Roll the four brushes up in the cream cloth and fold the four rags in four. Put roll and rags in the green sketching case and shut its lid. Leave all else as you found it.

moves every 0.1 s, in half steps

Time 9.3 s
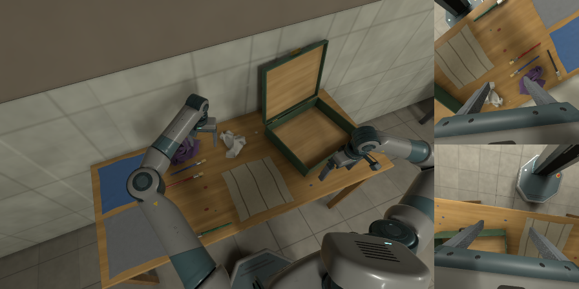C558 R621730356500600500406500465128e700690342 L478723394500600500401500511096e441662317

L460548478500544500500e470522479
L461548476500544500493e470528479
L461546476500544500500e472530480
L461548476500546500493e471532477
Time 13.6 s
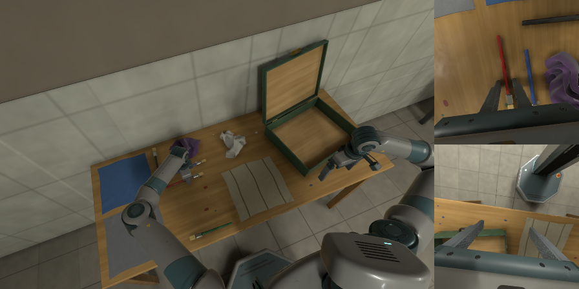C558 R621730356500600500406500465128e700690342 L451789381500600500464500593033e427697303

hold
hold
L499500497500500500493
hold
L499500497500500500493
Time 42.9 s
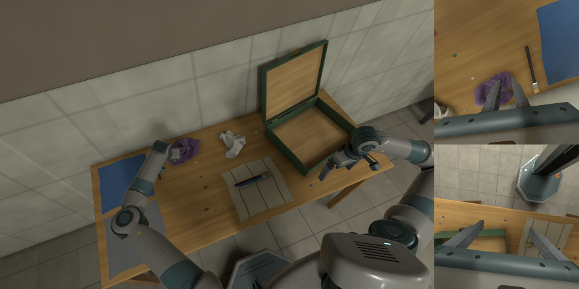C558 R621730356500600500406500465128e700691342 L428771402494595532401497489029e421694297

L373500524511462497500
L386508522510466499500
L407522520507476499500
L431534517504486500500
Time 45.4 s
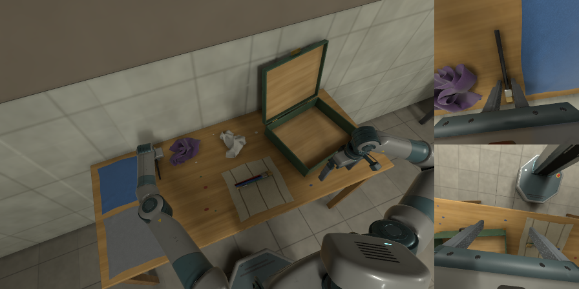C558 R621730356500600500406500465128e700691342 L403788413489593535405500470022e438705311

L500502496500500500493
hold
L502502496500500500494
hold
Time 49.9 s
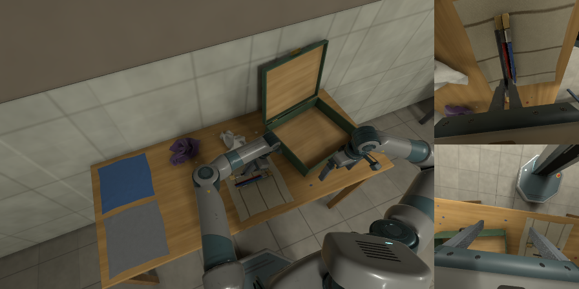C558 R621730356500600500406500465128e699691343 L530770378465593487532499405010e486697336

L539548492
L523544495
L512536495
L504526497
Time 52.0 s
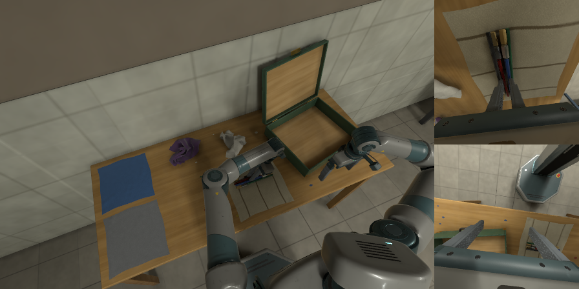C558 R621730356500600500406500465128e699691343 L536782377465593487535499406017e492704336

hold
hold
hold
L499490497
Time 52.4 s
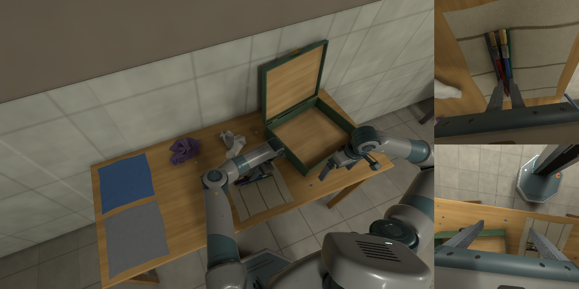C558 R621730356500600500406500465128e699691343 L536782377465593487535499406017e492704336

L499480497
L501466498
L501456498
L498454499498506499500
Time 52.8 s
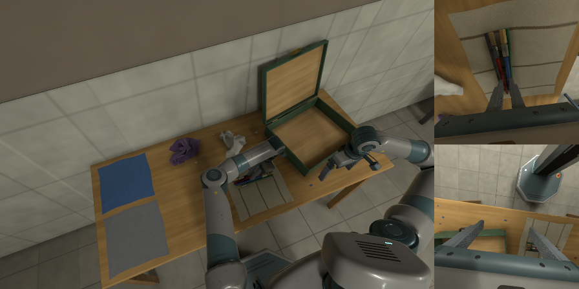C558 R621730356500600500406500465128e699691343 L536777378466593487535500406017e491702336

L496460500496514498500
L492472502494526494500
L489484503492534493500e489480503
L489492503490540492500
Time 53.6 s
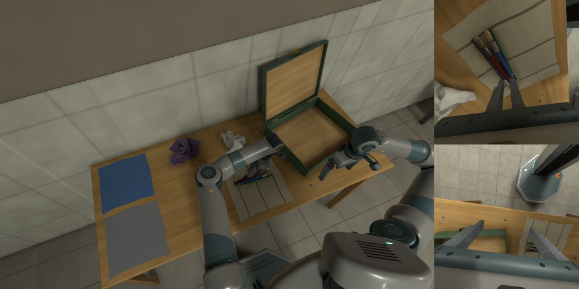C558 R621730356500600500406500465128e699690342 L533772379468594491498490401017e486696336

L486496504490544490500
L486496504491544491500
L487496502491544491500
L487496502490544492500
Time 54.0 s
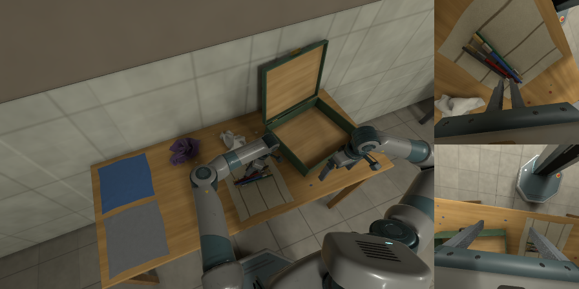C558 R621730356500600500406500465128e699690342 L531772380471596494472486405017e482696336

L489496503489542492500
L488498505489542492500e485488499
L488498505490544490500
L486496504491544491500
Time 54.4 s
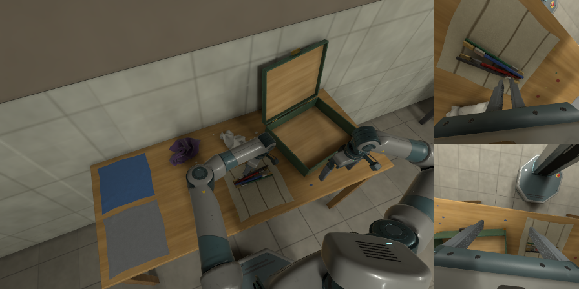C558 R621730356500600500406500465128e699691343 L530772381474597495449482416017e478694335

L487496502491544491500
L487496502490544490500
L487496502489544492500
L489496503489544492500
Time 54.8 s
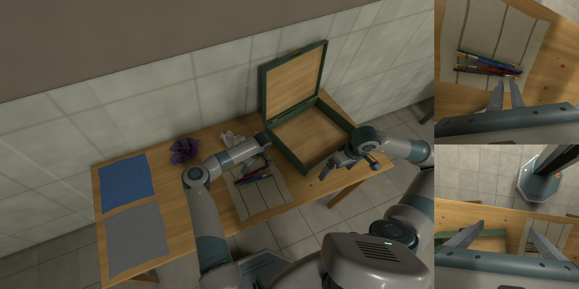C558 R621730356500600500406500465128e699691343 L528771382479598495428481433017e475693334

L487496502490542492500
L487496502491542491500
L487496502491544491500
L487498502491544491500
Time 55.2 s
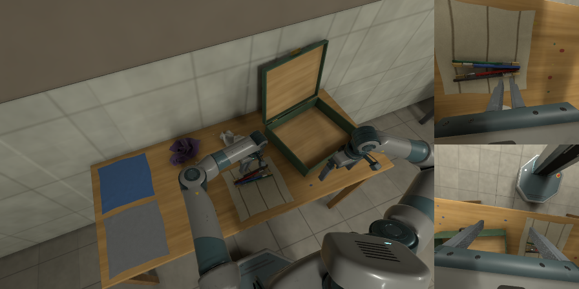C558 R621730356500600500406500465128e699691343 L526771383482598494413481454017e472693333

L489498503493544492503e489496496
L489500503495544493500e490496497
L489500503497546494504e490496497
L491502504498546495500e490498497
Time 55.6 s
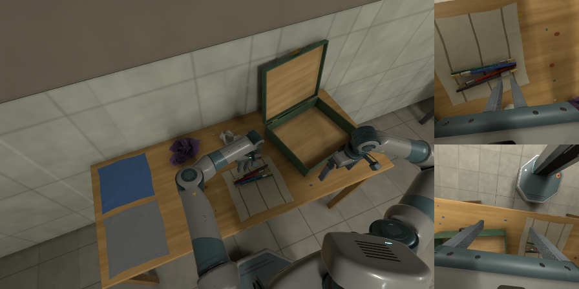C558 R621730356500600500406500465128e700690342 L524771384485599495404484478022e470692333

L491502504498546495500e490500497
L491502504497546496500e492496498
L491502504498544495504
L492502502498544495500
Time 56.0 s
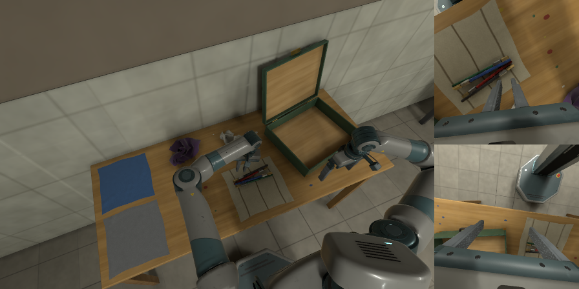C558 R621730356500600500406500465128e700691342 L523772385487599498401487504026e467692332

L491502504498544495500
L491502504498546495500
L491502504498546495504
L492502502498546495500
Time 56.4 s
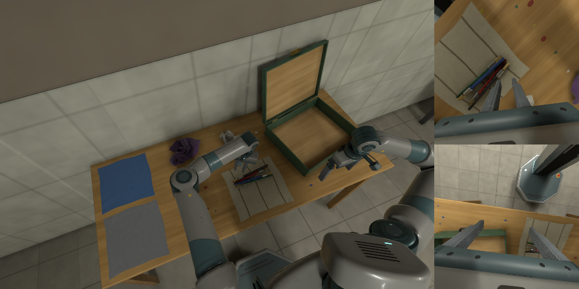C558 R621730356500600500406500465128e699691342 L521773386489599500405490530030e465692331

L492502502498546495500
L492502502498546495500
L492502502498546495503
L492502502498544495500
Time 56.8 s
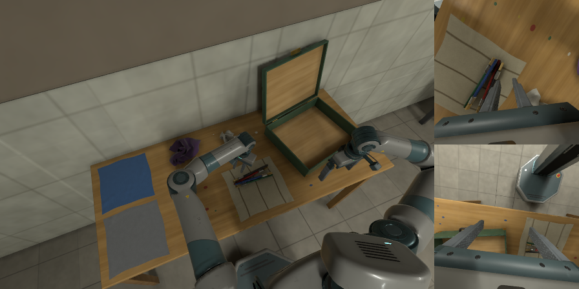C558 R621730356500600500406500465128e699691342 L520773387492600501416493554033e463692330

L492502502498544495500e496496500
L491502504498544495500
L491500504498546495504
L491500504498546495500
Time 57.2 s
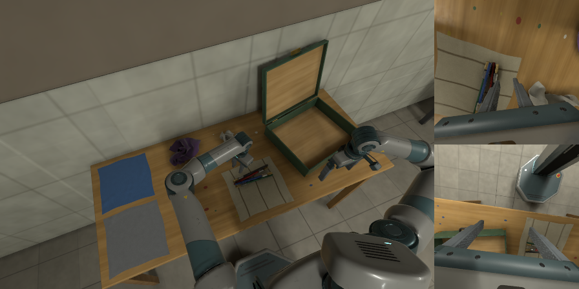C558 R621730356500600500406500465128e700691342 L519774388496600501433496574037e461692329

L492502502498546495500
L490502501497544496500
L492502502497542496503
L493500501497536496500
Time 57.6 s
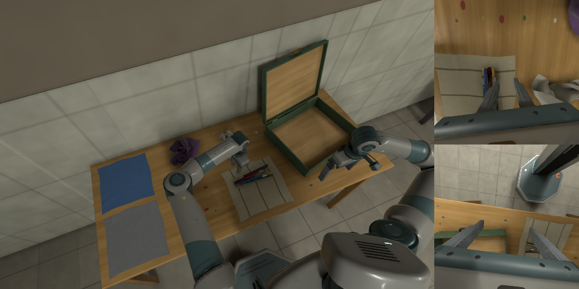C558 R621730356500600500406500465128e700691342 L518774388498600500454499589040e460692328

L496500500498528495500
L496500498499516497500
hold
hold
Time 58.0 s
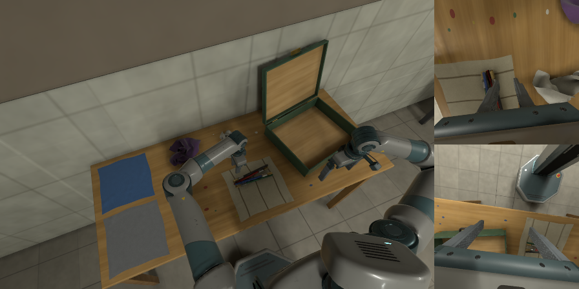C558 R621730356500600500406500465128e700691342 L517775389500600499465501594040e459693328

hold
R493500505500500500476
R486504513500500500460e488504514
R476508523500500500460e480502523
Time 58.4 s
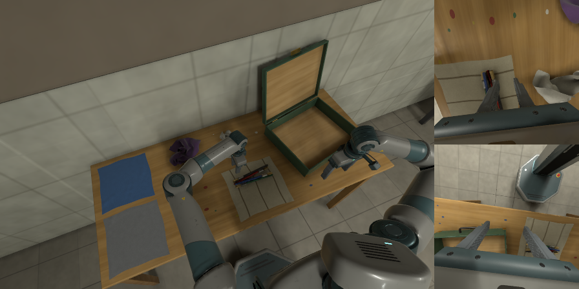C558 R620730357500600500406500465088e699691343 L517775389500600499465501594040e459693328

R470510529500500500460e478498527
R470510529500500500467e478498527
R475508525e480498523
hold
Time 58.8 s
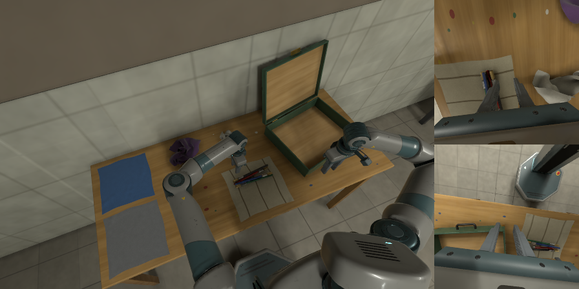C558 R616732362500600499406499465038e695690347 L517775389500600499465501594040e459693328

R492500507
hold
hold
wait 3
R498496495
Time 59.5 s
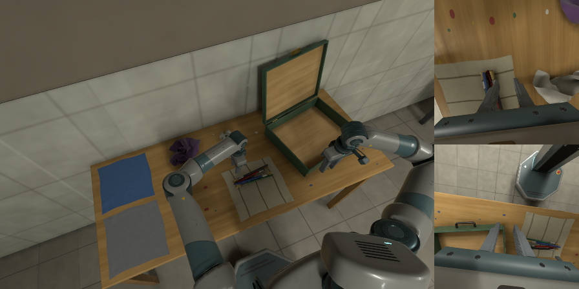C558 R615732364500600499406500465038e694690348 L517775389500600499465501594040e459693328

hold
hold
hold
R497498496
R496498495
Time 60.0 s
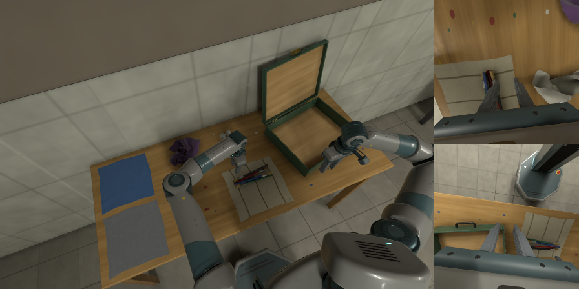C558 R615732363500600499406500465038e694690348 L517775389500600499465501594040e459693328

R492500493499500502500
R486502488495502504500
R479506480491504509500
R470508472487506511500e500502500
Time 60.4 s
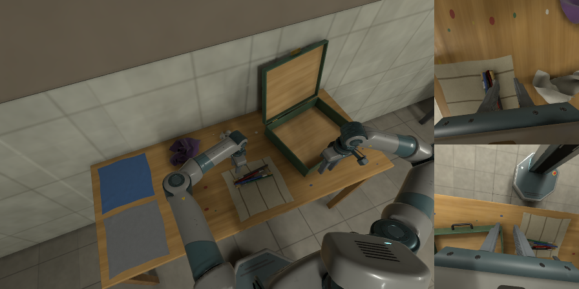C558 R613733361497600496406496466038e694691349 L517775389500600499465501594040e459693328

R462508465482508515500e501502498
R454508459479508518500e497502501
R446508452475512521500e501506498
R440506447471514523500e502508496
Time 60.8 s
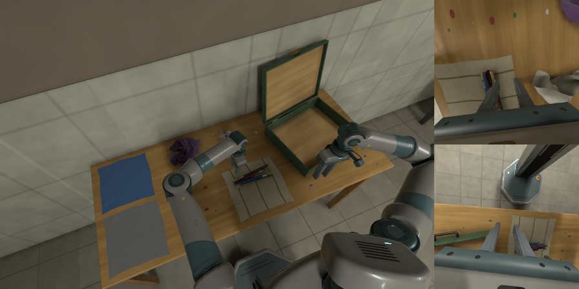C558 R605735355487598484405483473038e694691348 L517775389500600499465501594040e459693328

R432502442466518525500e504506497
R425496436460522528500e502508496
R419488435457526529500e502510496
R414478437451530530500e503512495
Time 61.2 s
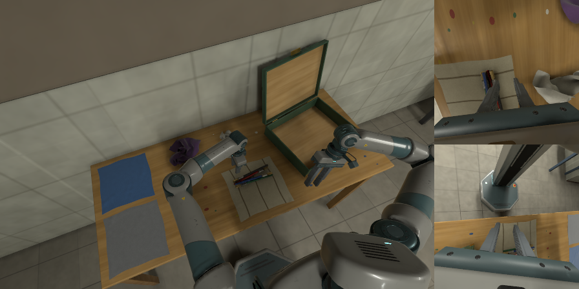C558 R593734345469589466407464491038e694692348 L517775389500600499465501594040e459693328

R409468441447536530500e503510495
R405460448442540530500e503510495
R404450459438546530500e505514491
R403442472432550529500e505512491
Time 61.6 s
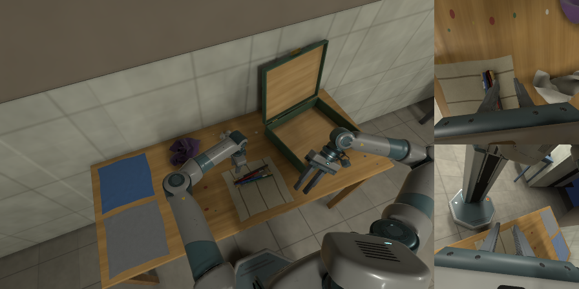C558 R578728337447568450416453525038e694694347 L517775389500600499465501594040e459693328

R403436490428556527500e505512491
R405434512424560522500e504512493
R409436537420564520500e505516491
R414442560416568516500e504514493
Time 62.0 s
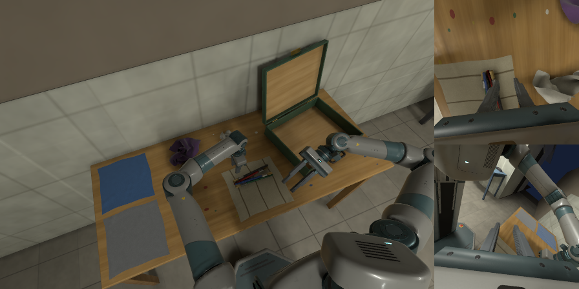C558 R563718339423537449437465569038e695696346 L517775389500600499465501594040e459692328

R423454583411572513500e505516491
R433470605405576507500e502518492
R444486622401578502500e501516494
R454498637397578501500e496514500
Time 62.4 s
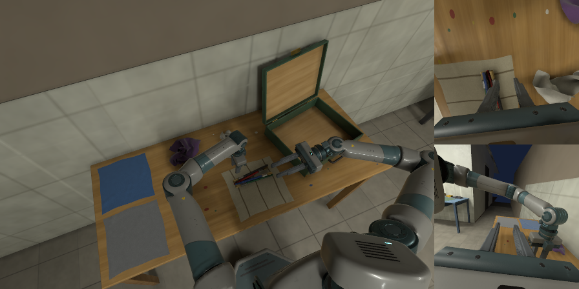C558 R552713356405513473474510596038e695698345 L517775389500600499465501594040e459693328

R461504650399578502500e489512508
R469504661401576502500e484506516
R478504666404576504500e478500524
R485504665409574503500
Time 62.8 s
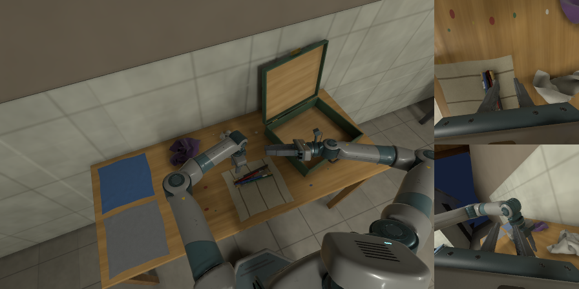C558 R546713382401506510511561578038e693698347 L517775389500600499465501594040e459693328

R494516656415570501500
R503528643418566496500
R513542626419564494500e465480538
R524554607421562491500e464478537
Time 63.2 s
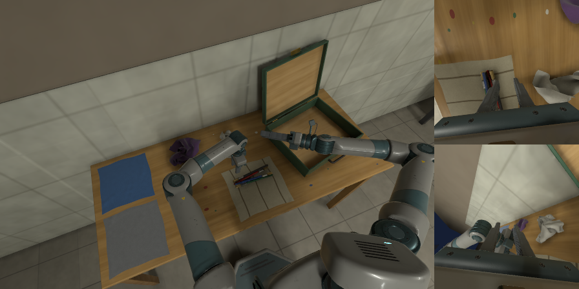C558 R547718406410520539534588533038e688695353 L517775389500600499465501594040e459693328

R532568584424560485500
R538576560426558482500
R545580538427554478500
R549582515428550477500
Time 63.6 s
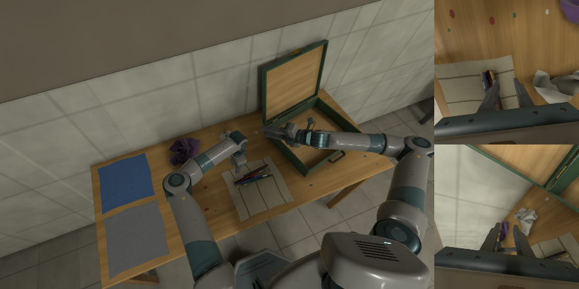C558 R553731417428548551545587481038e683692358 L517775389500600499465501594040e459693328

R555578496432548474500e465466531
R558572477436544472500e466464529
R559562464439540469500e468460528
R561554451443536467500e467464527 L499498497
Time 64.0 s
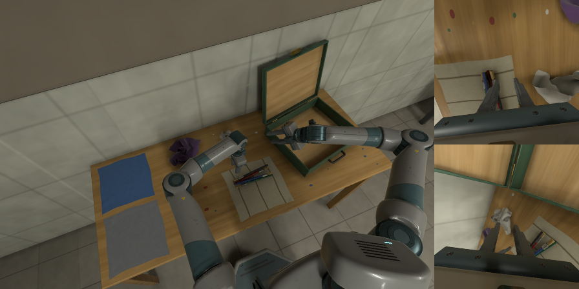C558 R563744414450575543547565441038e679686362 L517775389500600499465501594040e459692328

R560542444448534467500e468464526
R561532438452530467500e470468522
R561522435456528469500e473464520
R556512435460524469500
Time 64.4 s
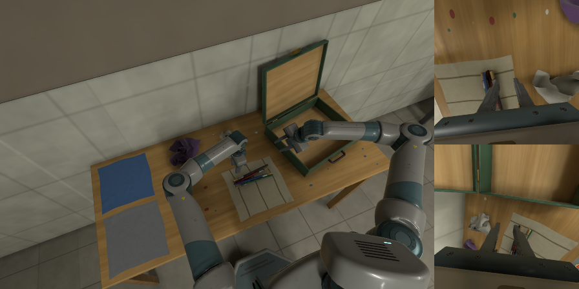C558 R573749404472592527544537418038e675680365 L517775389500600499465501594040e459692328

R553504436464520471500
R549496440467518473500
R544492444471514475500e477478513
R539490450474512477500e477478513
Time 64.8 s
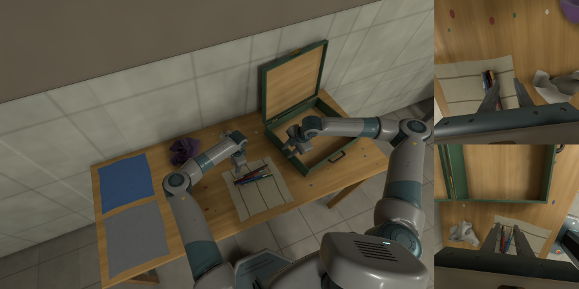C558 R581749395488599511539515409038e672676367 L517775389500600499465501594040e459693328

R534488455479510480500e484478509
R528490461482508483500e484484507 Le505498503
R522490469487506486500
R514488478490504490500
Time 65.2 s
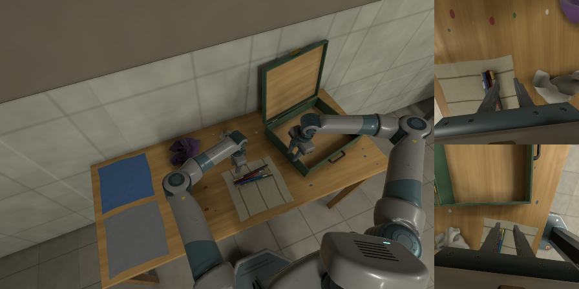C558 R586748389498600502536503407038e670673368 L517775389500600499465501594040e459692328

R509494484
R505496491497502496500
hold
hold
hold
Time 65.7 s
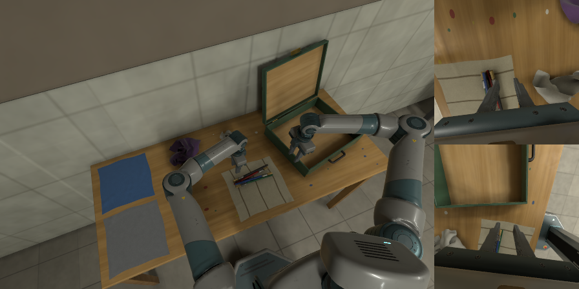C558 R587747388500600500535500406038e670672368 L517775389500600499465501594040e459692328

R485506503
R469516510
R442534523 L499500497
R423548533 L498502499
